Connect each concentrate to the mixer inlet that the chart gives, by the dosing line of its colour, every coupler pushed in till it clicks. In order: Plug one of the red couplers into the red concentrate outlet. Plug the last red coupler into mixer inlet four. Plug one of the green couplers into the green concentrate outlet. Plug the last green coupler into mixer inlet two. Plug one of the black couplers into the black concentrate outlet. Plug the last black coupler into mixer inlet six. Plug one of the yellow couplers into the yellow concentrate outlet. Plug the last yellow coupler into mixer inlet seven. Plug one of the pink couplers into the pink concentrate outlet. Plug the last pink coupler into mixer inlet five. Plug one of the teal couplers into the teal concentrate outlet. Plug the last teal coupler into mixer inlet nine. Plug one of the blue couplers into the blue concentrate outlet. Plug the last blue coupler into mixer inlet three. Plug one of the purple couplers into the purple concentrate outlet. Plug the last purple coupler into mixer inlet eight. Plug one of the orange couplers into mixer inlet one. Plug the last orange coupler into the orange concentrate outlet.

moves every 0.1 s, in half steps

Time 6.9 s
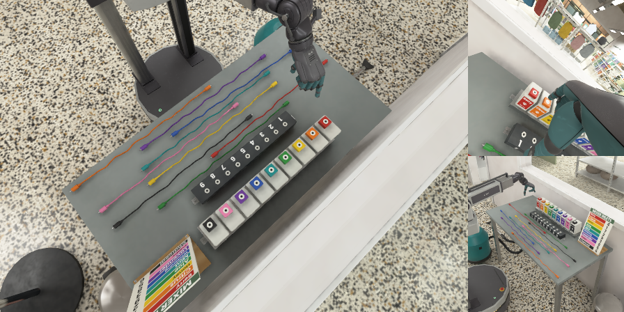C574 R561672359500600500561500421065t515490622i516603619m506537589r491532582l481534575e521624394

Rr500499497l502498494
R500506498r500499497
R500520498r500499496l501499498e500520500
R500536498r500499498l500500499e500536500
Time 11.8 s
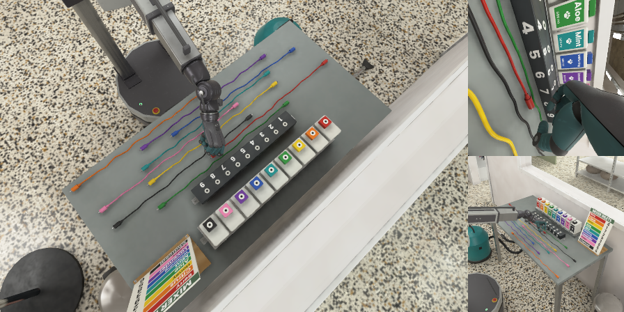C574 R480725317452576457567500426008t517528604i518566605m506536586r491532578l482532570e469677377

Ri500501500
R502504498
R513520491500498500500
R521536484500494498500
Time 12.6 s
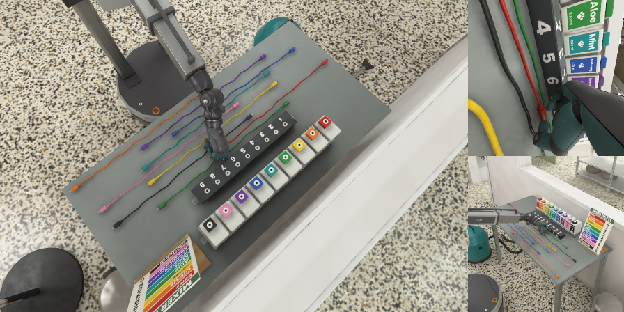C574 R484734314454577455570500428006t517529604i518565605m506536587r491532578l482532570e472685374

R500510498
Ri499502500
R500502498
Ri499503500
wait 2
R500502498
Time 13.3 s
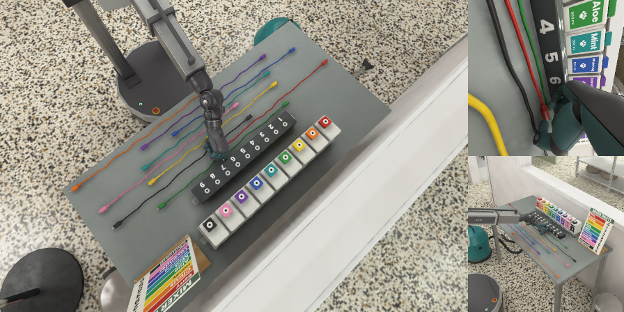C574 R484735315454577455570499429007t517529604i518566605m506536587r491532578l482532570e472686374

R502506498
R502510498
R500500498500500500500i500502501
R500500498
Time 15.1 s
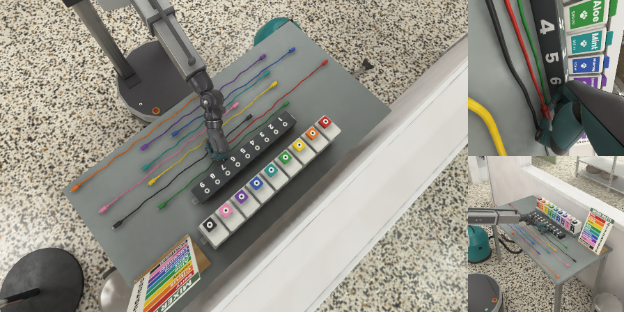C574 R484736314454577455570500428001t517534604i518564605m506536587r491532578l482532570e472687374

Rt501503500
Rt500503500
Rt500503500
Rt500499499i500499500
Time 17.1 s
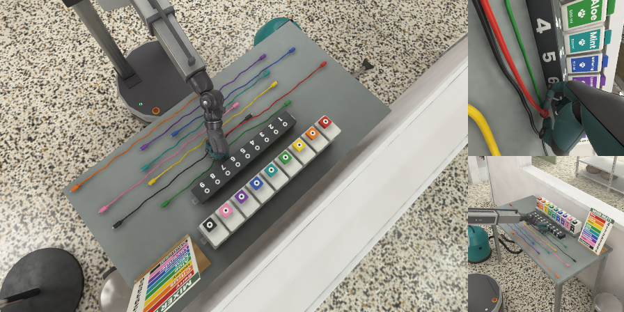C574 R484735314454577456569500428000t514538603i527558601m507532571r492528565l483531557e472686373

R502474504
R508438503498500500500
R520400503497504492500
R529380508494510479500
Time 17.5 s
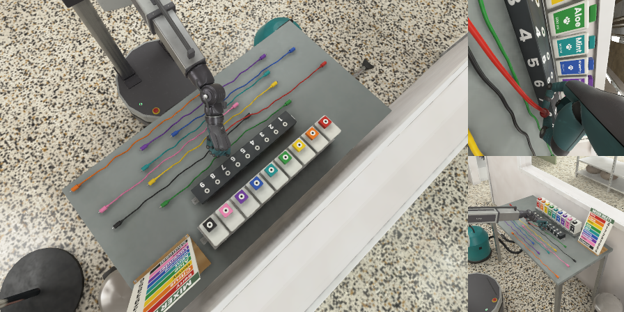C574 R486723315456578456569498427000t514539603i528558603m507533571r492528565l483531556e473676374

R535372511491518465500
R541372513489522453500
R545376513490526445500
R553382516493526439500
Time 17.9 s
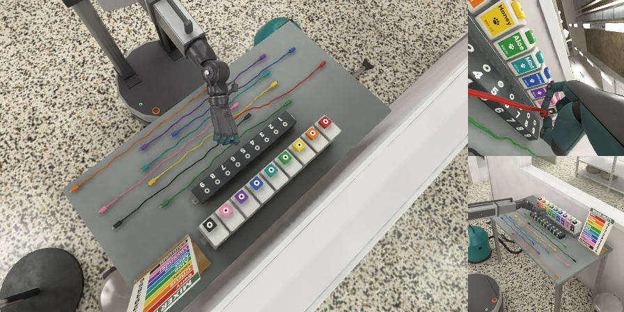C574 R494700317471585455556477420000t514539603i528558603m507533571r492528565l483531556e475656380

R563394519497526438500
R576406524501524436500
R586424525503522436500
R596440529507520436500
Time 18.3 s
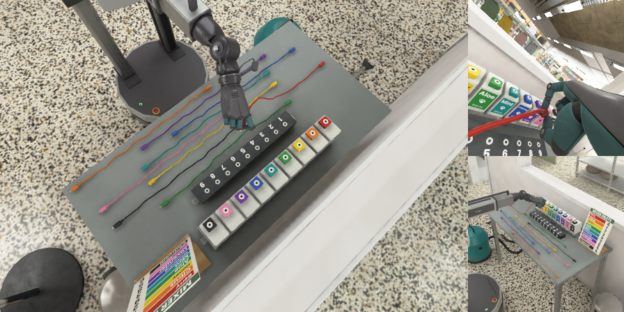C574 R511677322507590457521456413000t513539603i528558603m507533571r492528565l483531556e482644386

R604454532511520437500
R610466534513520437500
R618476535517518437500
R620488537519516439500
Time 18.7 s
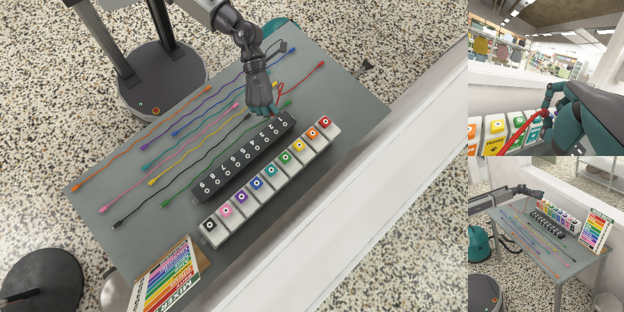C574 R536669330540583461489462408000t513539603i528558603m507533571r492528565l483531556e497640391

R626496537520516441500
R624510535522516447500
R622526531524516454500
R605552522521514463500
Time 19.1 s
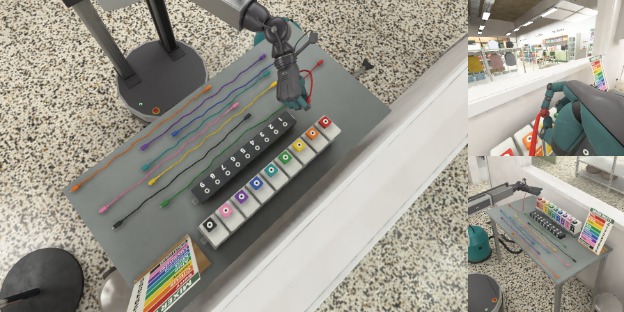C574 R563671337565568466467485407000t513539603i528558603m507533571r492528565l483531556e517643395

R577578510520514473500
R546588499517510483500
R525574494511506493500
R511548493504502498500
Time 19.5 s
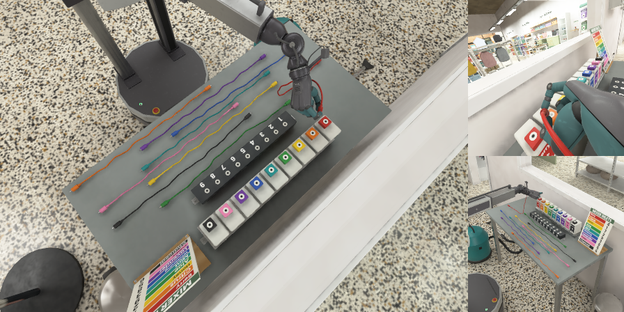C574 R575685338571562468459500409000t513539603i528558603m507533571r492528565l483531556e528656394

R504522496
hold
hold
hold
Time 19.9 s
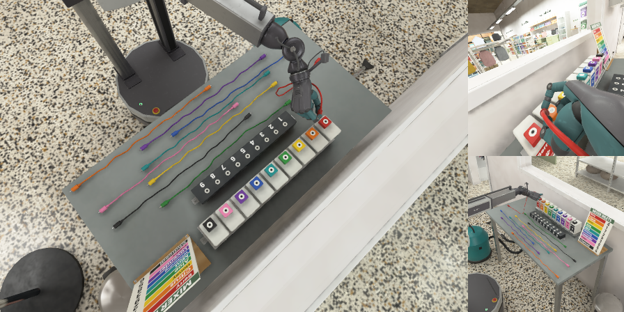C574 R576689338571562468458500409000t513539603i528558603m507533571r492528565l483531556e529658394

hold
hold
R496498496
hold
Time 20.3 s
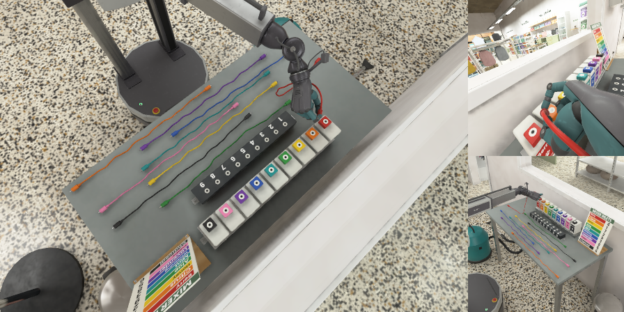C574 R576689338571563468459500409000t513539603i528558603m507533571r492528565l483531556e529658394

hold
hold
hold
hold
Ri493488493m500500499r500501498
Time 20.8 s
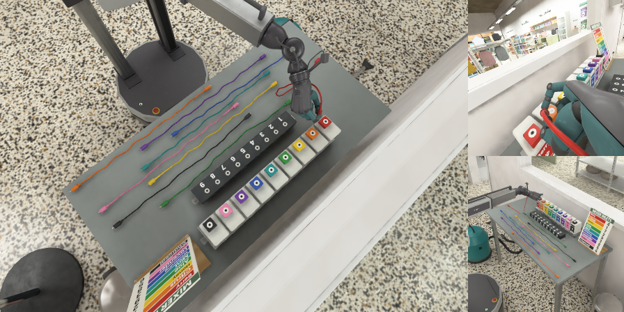C574 R576689337571563468459500409000t513539603i528558603m507533571r492528565l483531556e529658393

R498500498
R498502498
Ri496487491l500500501e502498498
Re502496500
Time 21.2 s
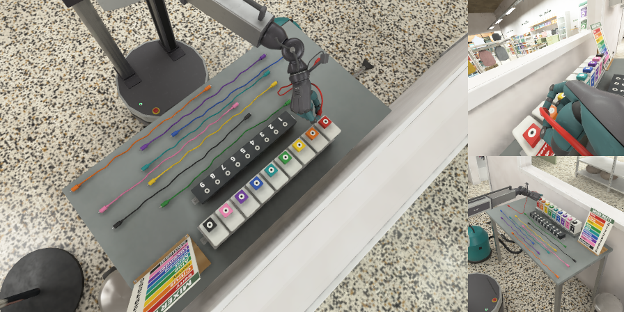C574 R576690337571563468459500409000t513539604i524560604m507533570r492529564l483531556e529658393

R498498498
Ri502484489e502498500
hold
Rt503513492i503488492
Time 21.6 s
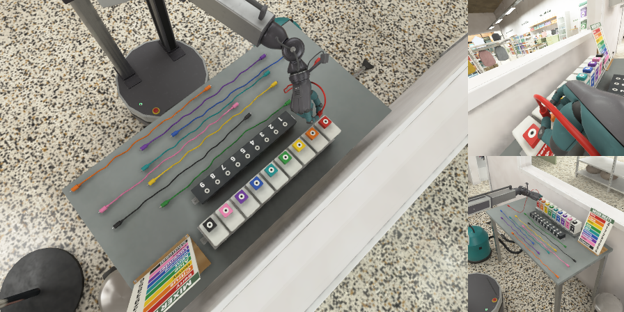C574 R576689337571563468458500409000t515537604i519560604m507533570r492529564l483531556e529657393

Rt501508495i501492496l501500500
Ri500493496
Rt501508496i498494497
Ri500493496
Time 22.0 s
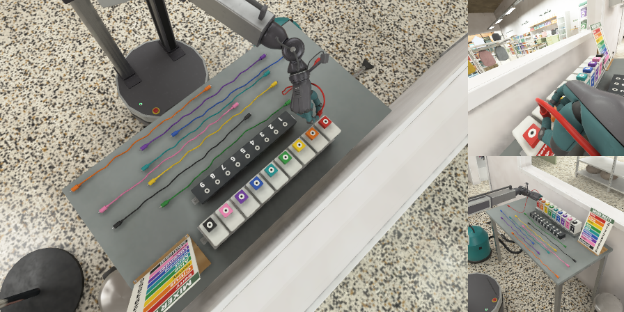C574 R576689337571563468459500409000t514537604i519560604m507533570r492529564l483531556e529657393

hold
R494498500 B502501500
R488498501 B504503500
R482500503 B507506500
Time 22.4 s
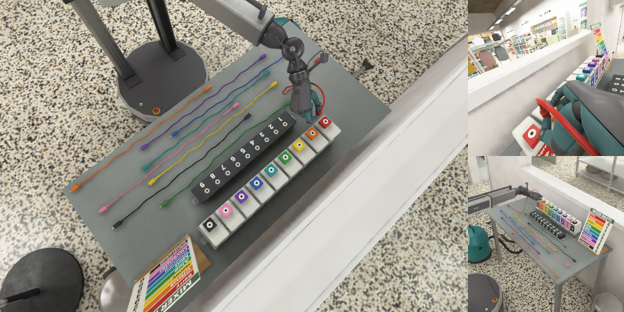C574 R575689337571562468459500409000t514537604i519560604m507533570r492529564l483531556e529657393

R478502502 B509508500
R474502502 B510509500
R474500502 B510508500
R474498504 B509508500
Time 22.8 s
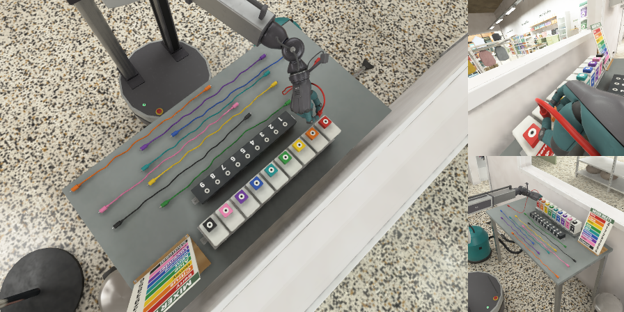C574 R576689337571562468459500409000t514537604i519560604m507533570r492529564l483531556e529657394

R476498502 B509507500
R484500503 B507506500
R490500499
hold
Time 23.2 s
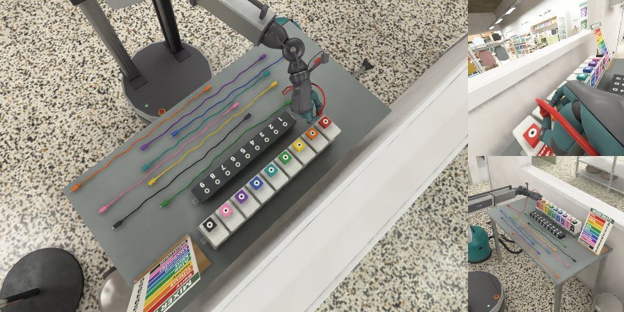C574 R576690337571563468459500409000t514537604i519560604m507533570r492529564l483531556e529657394

hold
hold
hold
R516502497506500496500
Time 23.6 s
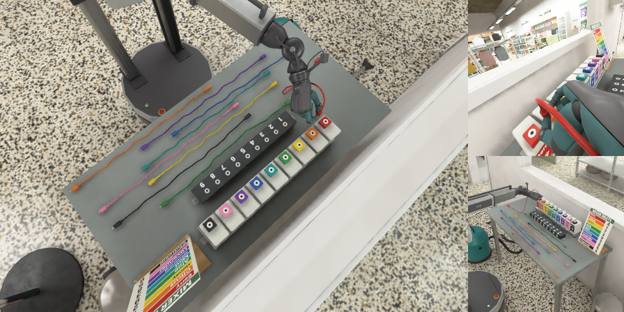C574 R575689338571563468459500409000t514537604i519560604m507533570r492529564l483531556e529657394

R532504496513500493500
R546508495519500491500t502508496l500500501
R548514496523500490500t502507496
R532522496519500493500t502508496
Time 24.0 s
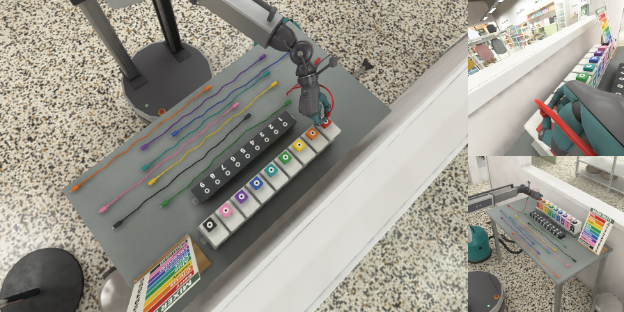C574 R584691337575561475459514410000t514536604i519560604m507533570r492529564l483531556e536656390

R512524497510498497500t502509495i502492495
R500518498t502508496i502493496
R498506498502500500500t502507496i501494497
hold
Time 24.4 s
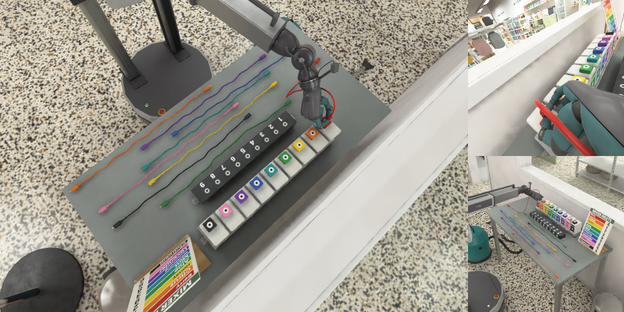C574 R586695337576561478459518411000t514536604i520560604m507533570r492529564l483531556e537658388

Rt502507497
hold
hold
R498502500t501508496
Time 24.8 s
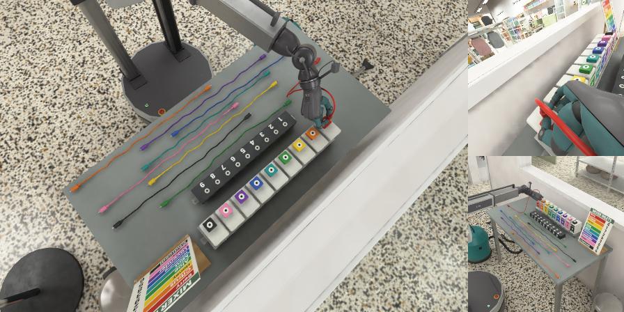C574 R586695337576562478459519411000t514536604i519560604m507533570r492529564l483531556e537658388

R498506500i501493496
R500510500
R500512498
R498512496
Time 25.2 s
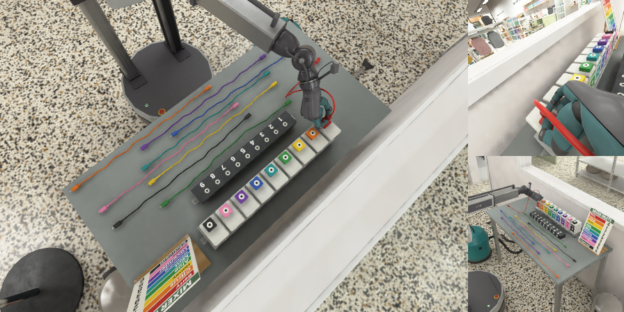C574 R586696337576562478459518411000t513536604i519560604m507533570r492529564l483531556e538659388

R498512496t502509495i502492495
Rt501511494i502490494
Rt501513493i502489494
R498506496t501514492i502488493
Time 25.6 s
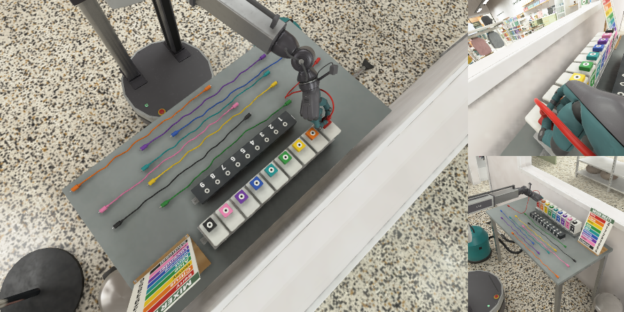C574 R586697337576562478459518411000t514536604i519559603m507533570r492529564l483531556e538660388

Rt501516490i503486491
R498506496502500502500t502519488i504483488
R498508496505500514500t503521486i502483488
R500514496508500527500t503521486i503482487
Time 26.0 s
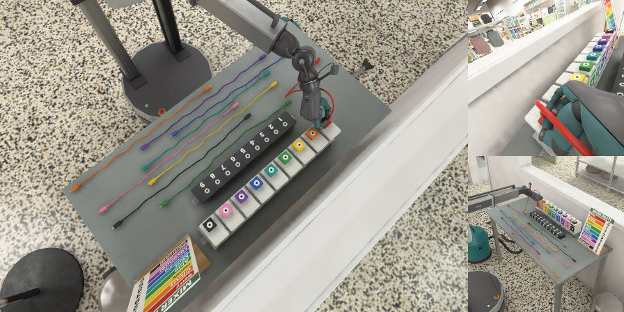C574 R586697337575563479459519411000t513536604i519559603m507533570r492529564l483531556e539659388

R500518496506500523500i503482486
R498522496i503482487
R498524496
R498524496t507522485i502483489
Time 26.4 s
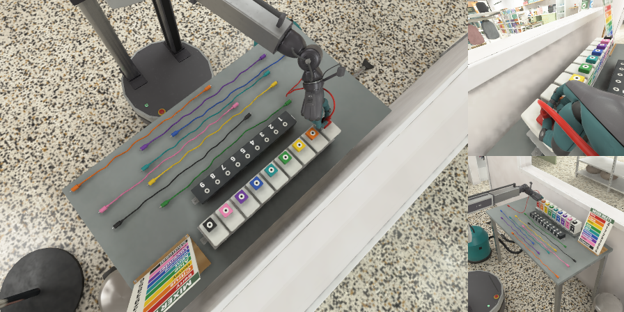C574 R586699337567572481457516411000t513536604i520559603m507533570r492529564l483531556e542658387

hold
hold
hold
hold
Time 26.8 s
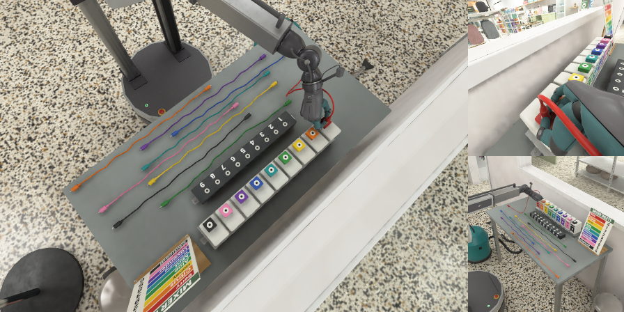C574 R586700337567572481457517411000t516536604i520558603m507533570r492529564l483531556e542658387

R500508498t502512493i501491495
R498504500t499500500i500500501r500500501
R498502500t500499500i500501500r500500501
R498500498r500500499
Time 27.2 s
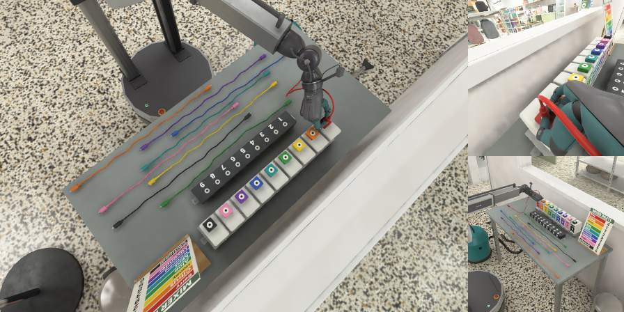C574 R585700337567572481457517411000t516535605i520559603m507533570r492529564l483531556e541658387

Rt500499500i500501500r500500499
R498498498t500498500
R486484503t499494499i499505501m500500501r500500501
R469466506t500493500i499507501m500501508r500499505l500500502
